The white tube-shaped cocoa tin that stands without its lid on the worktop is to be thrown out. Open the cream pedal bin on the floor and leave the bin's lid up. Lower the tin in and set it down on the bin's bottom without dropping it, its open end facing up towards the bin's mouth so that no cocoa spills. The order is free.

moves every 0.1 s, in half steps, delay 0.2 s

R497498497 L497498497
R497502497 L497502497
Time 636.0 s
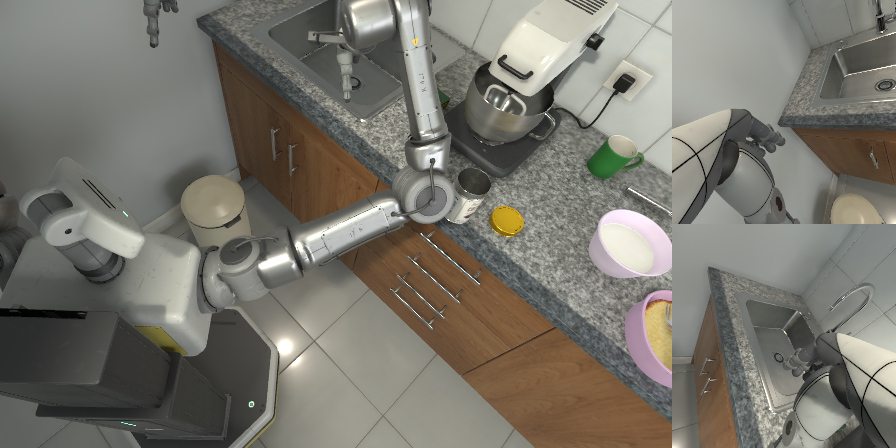C559 R520651433500600500500500600104t509490633i525612635m507613635r489613631e560662365 L423639450500600500500500400104t509510633i525388635m506387635r489387631e345618399

R497512497e500516503 L497514497e503518503
R499526499e498532504 L497528497e504534502
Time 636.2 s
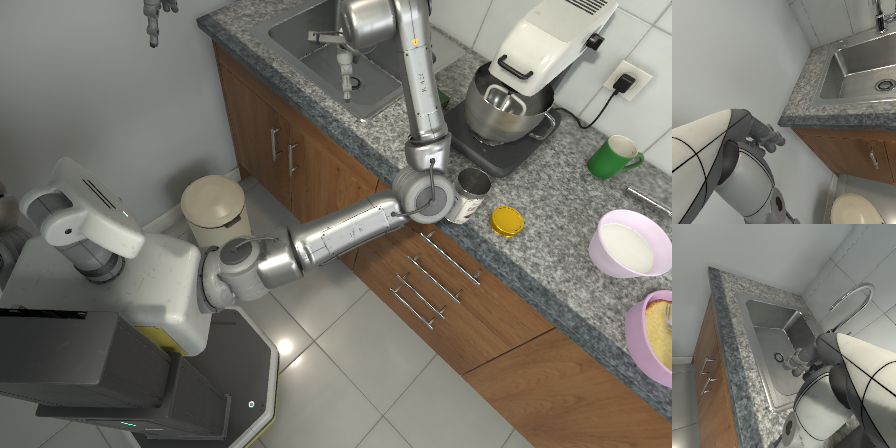C559 R520651433500600500500500600104t509490633i525612635m507613635r489613631e560662365 L423639450500600500500500400104t509510633i525388635m506387635r489387631e345618399

R499540499e498544504 L497542500e504546502
R499550499e501550499 L499550499e501548504
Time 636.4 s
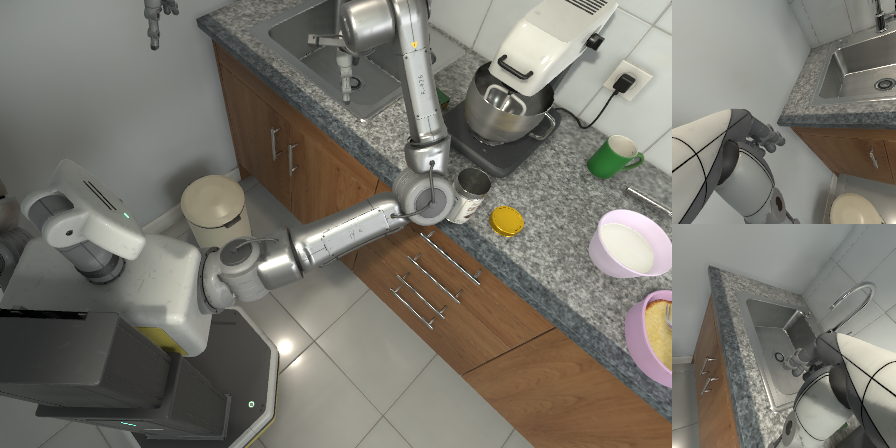C559 R520654433500600500500500600104t509490633i525612635m507613635r489613631e560665365 L423642450500600500500500400104t509510633i525388635m506387635r489387631e345621399

R497552497e504548496 L497552497e500548506
R497544497e501544499 L497544497e501546504
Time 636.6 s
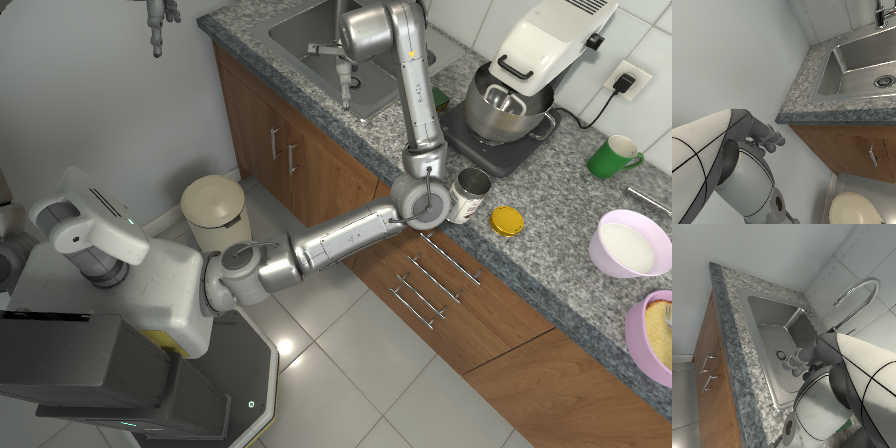C559 R520661433500600500500500600104t509490633i525612635m507613635r489613631e561671365 L423649450500600500500500400104t509510633i525388635m506387635r489387631e344626400

R497538497e500542503 L497538497e503544503
R497536497e498542504 L497536497e504542502
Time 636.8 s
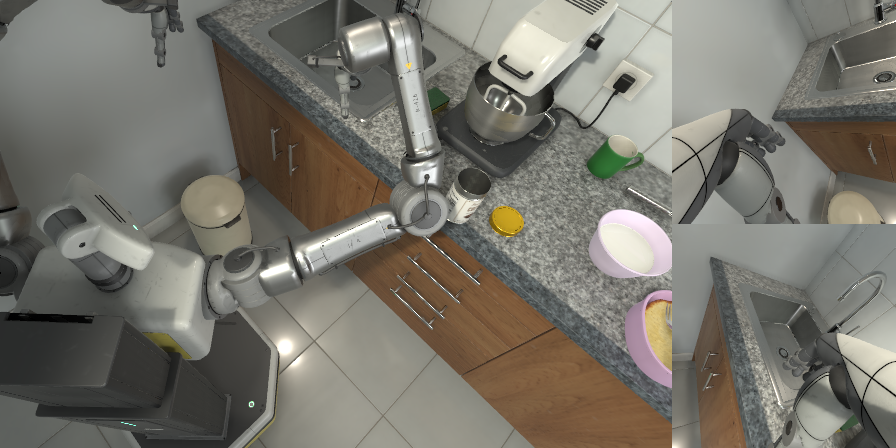C559 R520665433500600500500500600104t509490633i525612635m507613635r489613631e561675364 L423653450500600500500500400104t509510633i525388635m506387635r489387631e344631400

R497538497e498542504 L499540499e503542503
R497536497e498542504 L499538499e503542503
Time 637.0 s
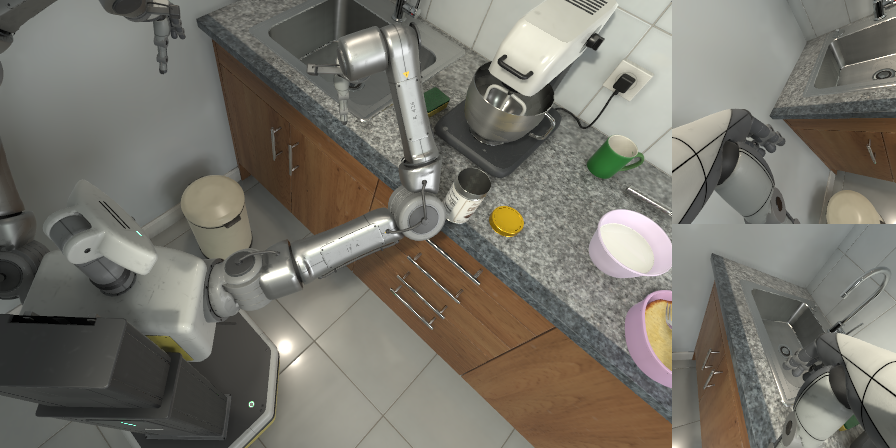C559 R520669433500600500500500600104t509490633i525612635m507613635r489613631e561680364 L423657450500600500500500400104t509510633i525388635m506387635r489387631e344636400

R499538499e500540503 L497538497e503542503
R499538499e500540503 L497536497e501542501
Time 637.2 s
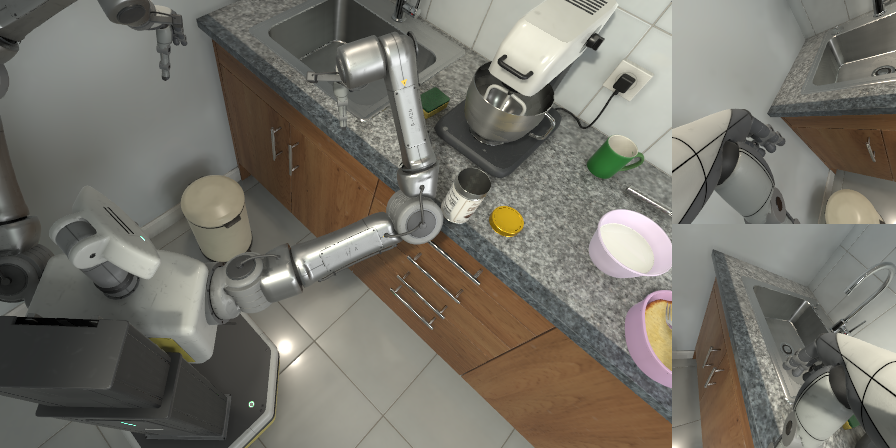C559 R520674433500600500500500600104t509490633i525612635m507613635r489613631e561684364 L423662450500600500500500400104t509510633i525388635m506387635r489387631e344640400

R497532497e498538504 L497532497e503540500
R497522497e494534511 L497524497e509536498
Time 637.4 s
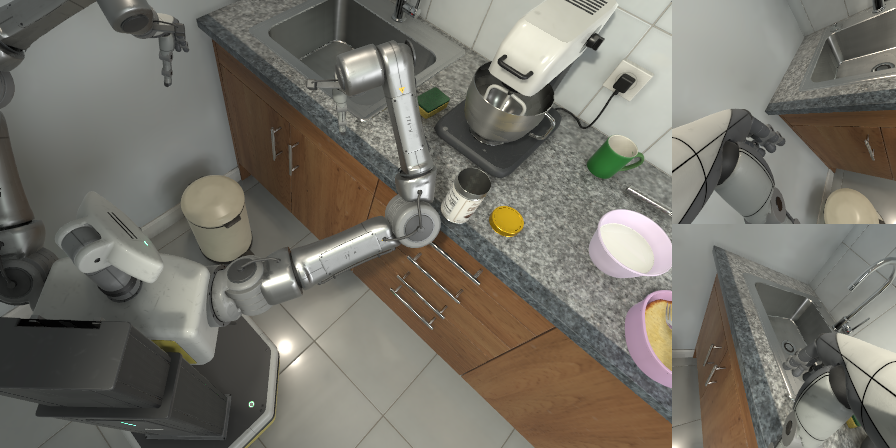C559 R520678433500600500500500600104t509490633i525612635m507613635r489613631e561688364 L423666450500600500500500400104t509510633i525388635m506387635r489387631e344644400

hold
hold
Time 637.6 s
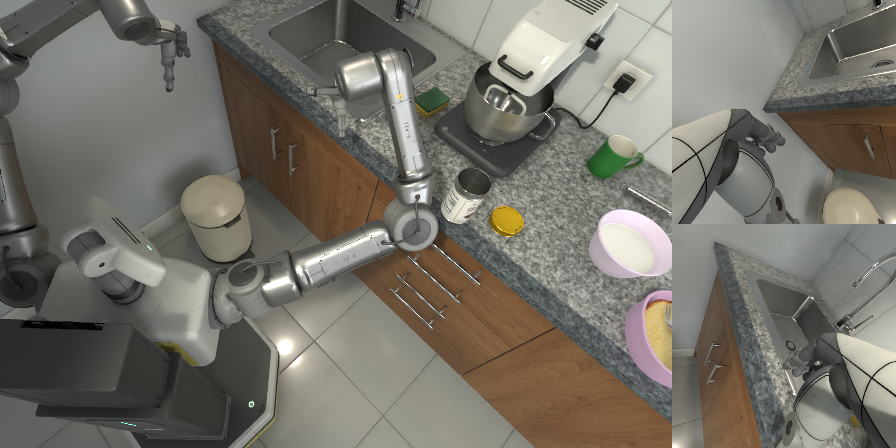C559 R520681433500600500500500600104t509490633i525612635m507613635r489613631e560692365 L423669450500600500500500400104t509510633i525388635m506387635r489387631e345648399

hold
hold
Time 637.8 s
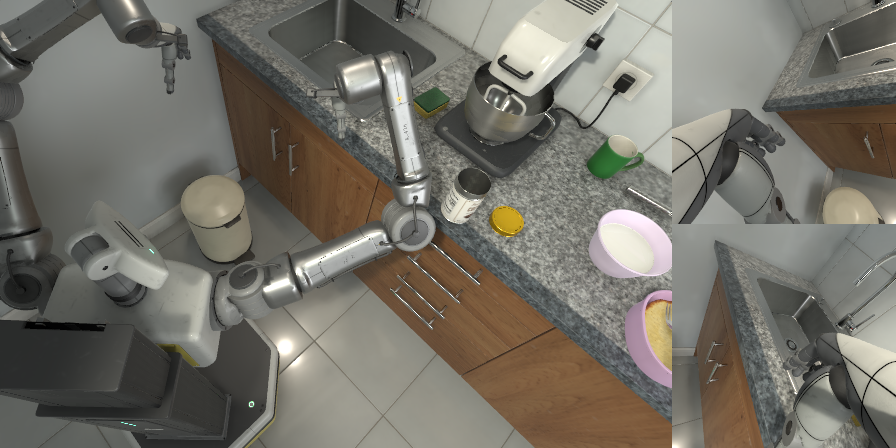C559 R520681433500600500500500600104t509490633i525612635m507613635r489613631e560693365 L423669450500600500500500400104t509510633i525388635m506387635r489387631e345648399

R497500500
R500498497 L499502499
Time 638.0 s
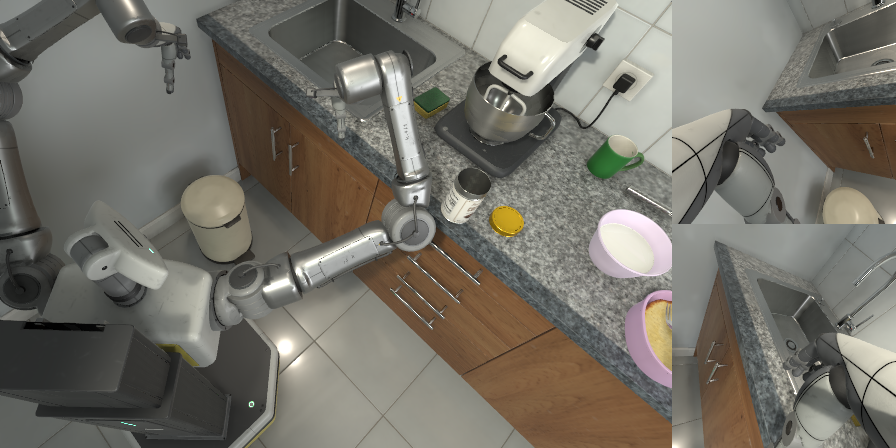C559 R520681433500600500500500600104t509490633i525612635m507613635r489613631e560693365 L423669450500600500500500400104t509510633i525388635m506387635r489387631e345648399

R506496486500502500500e505496482 L499516496
R516490470500506500500e509482457 L499534493503498500500
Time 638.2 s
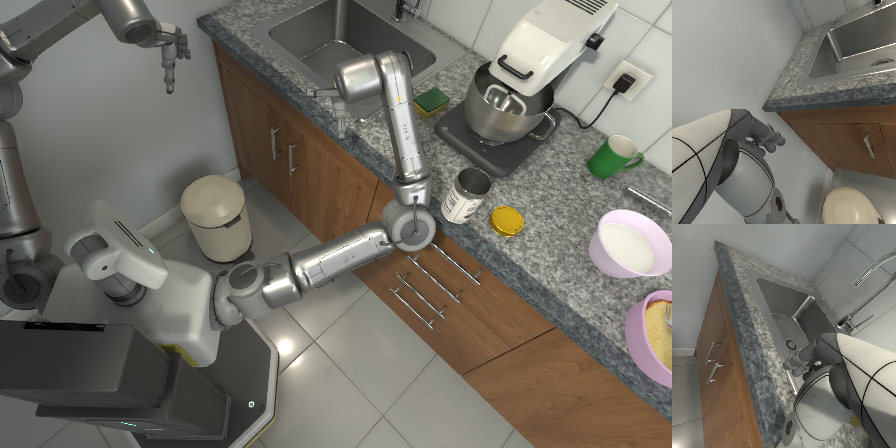C559 R520681433500600500500500600104t509490633i525612635m507613635r489613631e560693365 L423669450500600500500500400104t509510633i525388635m506387635r489387631e345649399

R530484449499510501500e513472427 L499560487506498500500
R543478432499514501500e513474413 L500582482508498500500
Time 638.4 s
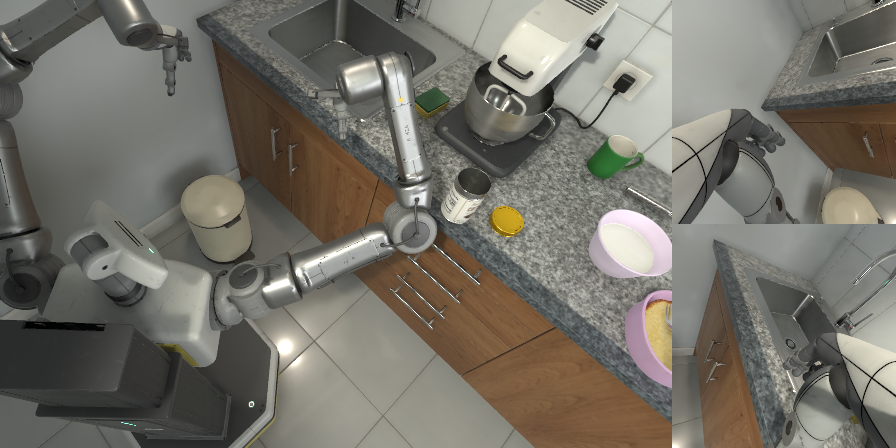C559 R522681430500600500502500600104t509490633i525612635m507613635r489613631e561691361 L423673450500600500500500400104t509510633i525388635m506387635r489387631e344649400

R554476419499516501500 L500600479508496500500
R557476414497518503500 L501608480506496500500
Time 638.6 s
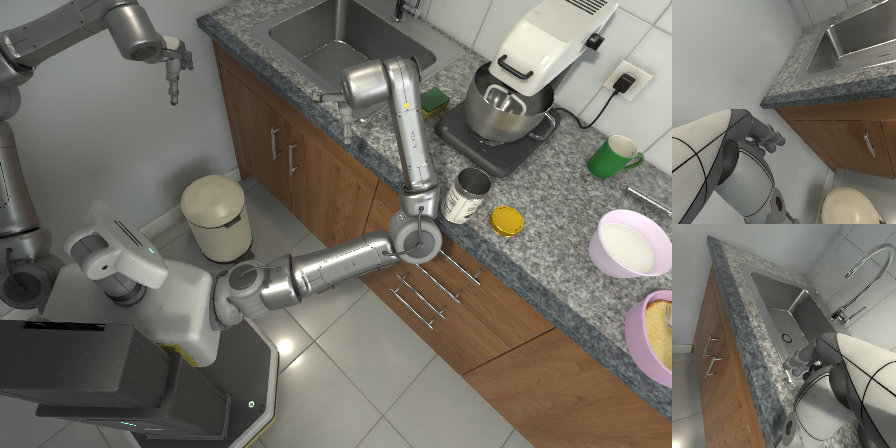C559 R528678421499600499509501600104t509490633i525612635m507613635r489613631e563688351 L423684447499600505501505400104t509510633i525388635m506387635r489387631e341651401

R559474413497520503500 L502610482506496500500
R559474413497520503500 L501610480508496500500
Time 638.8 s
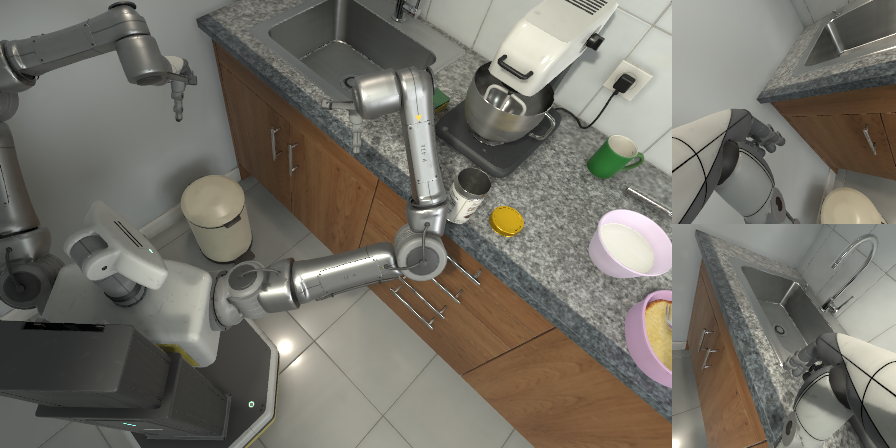C559 R535675412497600498516502599104t509490633i525612635m507613635r489613631e564686340 L424697446499600507503507400104t509510633i525388635m506387635r489387631e339654403

R562474413497520503500 L500608479508496500500
R566474414496522501500 L500608479507498502500
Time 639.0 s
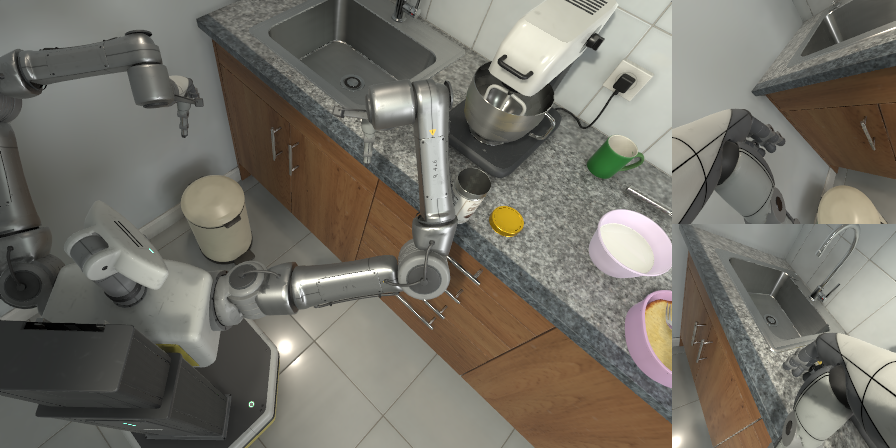C559 R540673405497600498521503598104t509490633i525612635m507613635r489613631e563684329 L424706444499600510504510401104t509510633i525388635m506387635r489387631e338657406

R570476422494528503500e474474414 L501610480507498502500
R575478431494532505500e460460410 L502610482508496500500
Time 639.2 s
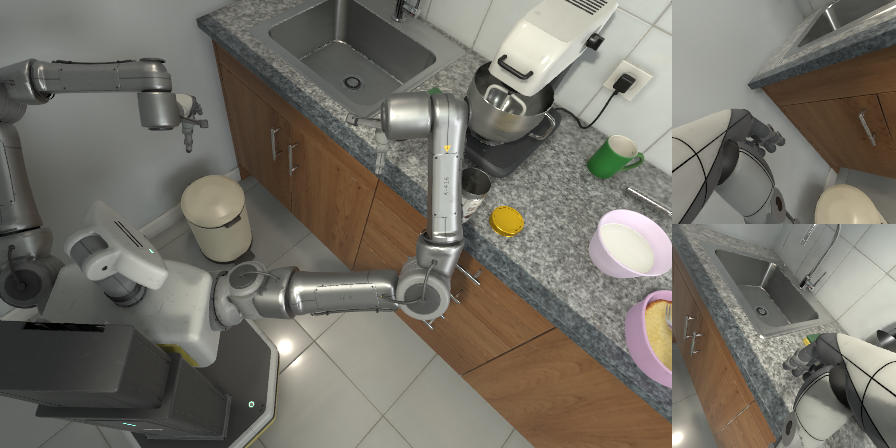C559 R549670394495600497531505595104t509490633i525612635m507613635r489613631e561682319 L424720442498599513505513401104t509510633i525388635m506387635r489387631e339660408

R576478440494534503500e459458427 L501610480508496500500
R572482454496536501500e470468460 L503608479507496502500
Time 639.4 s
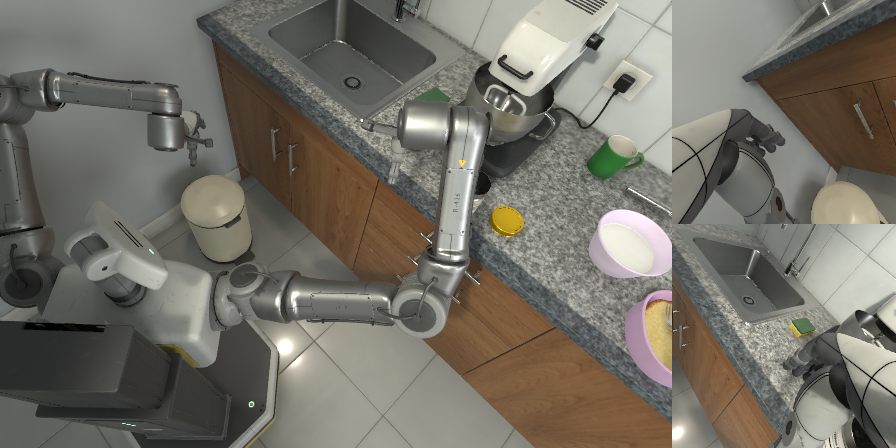C559 R555669388492600495540507591104t509490633i525612635m507613635r489613631e557678309 L425729441498599516506516401104t509510633i525388635m506387635r489387631e342664411

R568488471494538503500 L504608480507496502500
R566492481496538504500 L505610482508496500500
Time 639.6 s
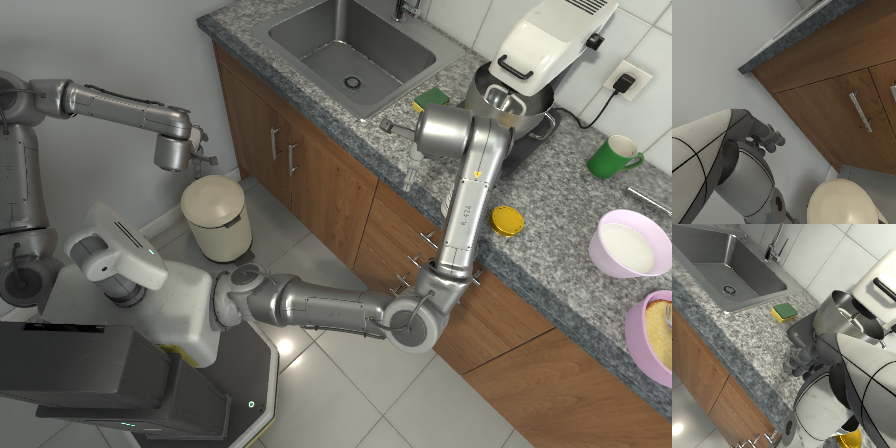C559 R565666382490599495554510583104t509490633i525612635m507613635r489613631e554674304 L425744438497598519508519402104t509510633i525388635m506387635r489387631e347668415

R563494492496536504500 L507610483508496500500
R560496498494536503500 L507610483508496500500
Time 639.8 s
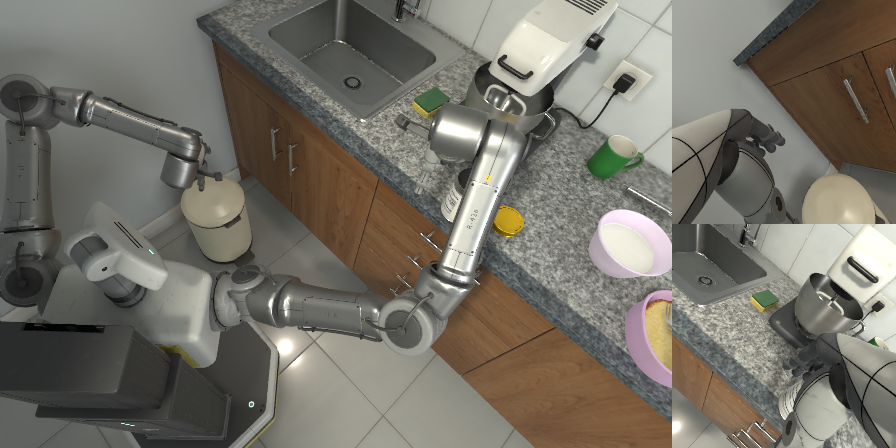C559 R572666381487599494565513575104t509490633i525612635m507613635r489613631e552672304 L426756437496597522510522403104t509510633i525388635m506387635r489387631e353673418

R558496502494536503500 L509610484508496500500
R556496503494536503500 L511608485508496500500
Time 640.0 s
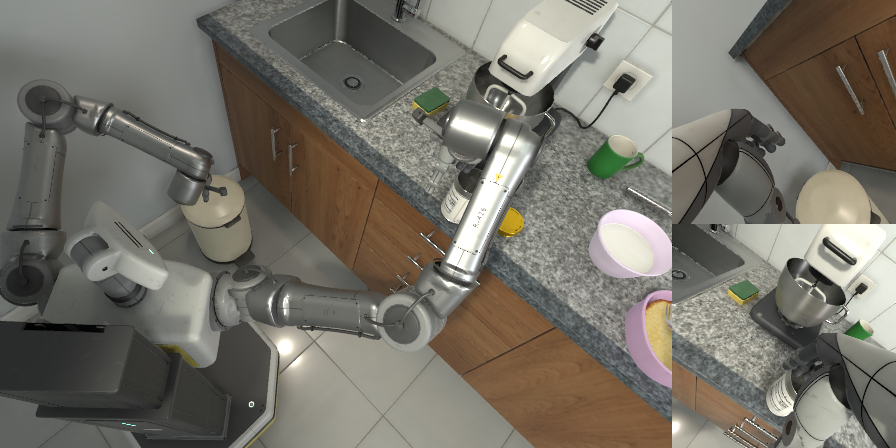C559 R577665381485599494572515568104t509490633i525612635m507613635r489613631e551670306 L426765436496597524511525404104t509510633i525388635m506387635r489387631e360680422

R554498503494536503500 L512608487508496500500
R548500503496532504500 L514610485510496502500
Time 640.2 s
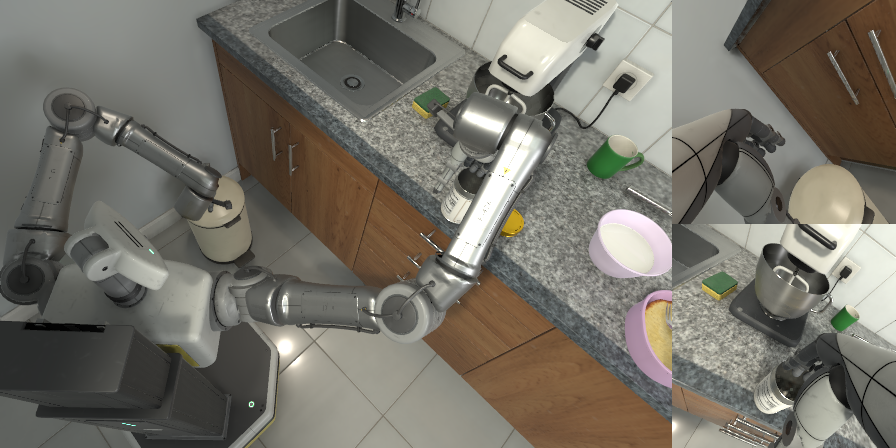C559 R583665381483598494580518557104t509490633i525612635m507613635r489613631e550667309 L428777434495596527512528405104t509510633i525388635m506387635r489387631e367689424

R537498502497524503500 L516608485510496502500
R524498500499516501500 L518608487508496500500
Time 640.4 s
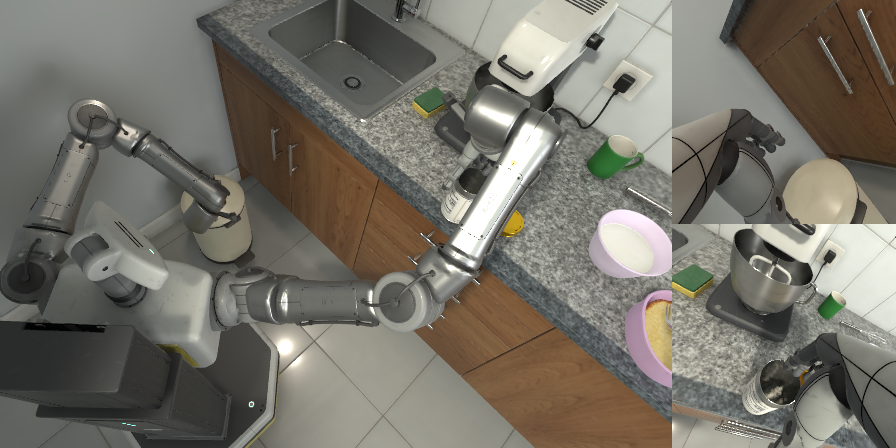C559 R588665381480598494586520546104t509490633i525612635m507613635r489613631e549665312 L429789433494595530513531406104t509510633i525388635m506387635r489387631e375699426

R510498499 L518608490508496500500
R500498500500502497500 L520608490508498500500
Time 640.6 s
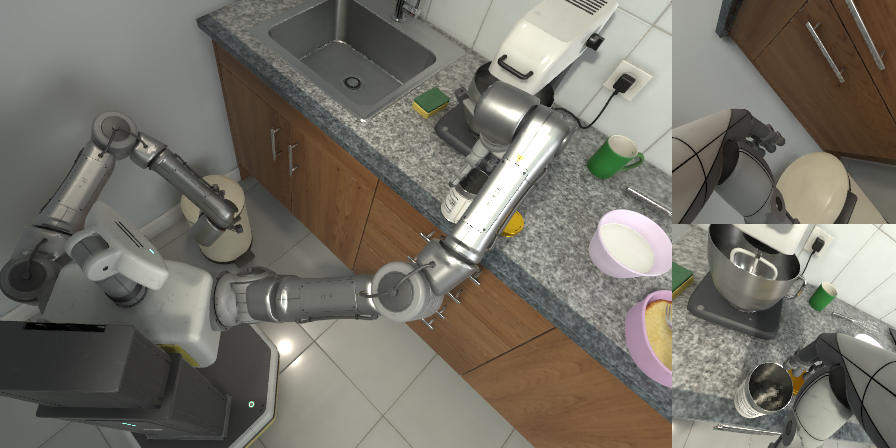C559 R592665382479598495589522540104t509490633i525612635m507613635r489613631e548663314 L431801432493594533515534407104t509510633i525388635m506387635r489387631e382709426

L522608491508498500500
L522606491508496500500e535616476
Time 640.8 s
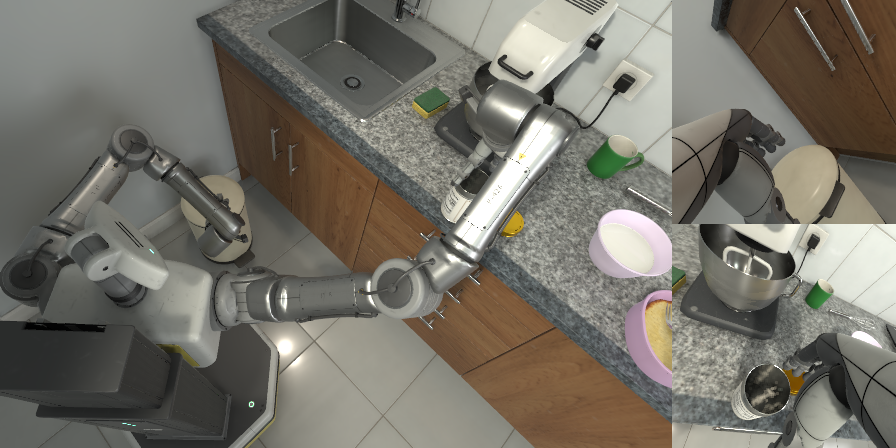C559 R592665382480598495589521540104t509490633i525612635m507613635r489613631e548663315 L434816431492593537516538409104t509510633i525388635m506387635r489387631e388719424

L523606493510496499500e507638475
R497498497 L523608493510496499500e488650468
